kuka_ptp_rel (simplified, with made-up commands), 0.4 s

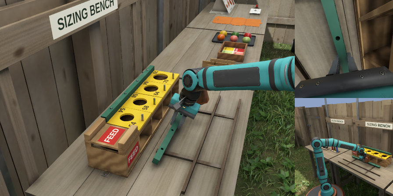R joints 4 -6 119 11 51 55, 635 -10 28, 29 13 -95, 86 39 32, 21. Camera -2 736 718, 64 -59 -50, -69 -73 -2

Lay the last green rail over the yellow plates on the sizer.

PTP_REL {A1 -0.21, A2 -0.74, A3 -6.25, A4 -0.99, A5 6.83, A6 1.85}
GRIP(0.3)
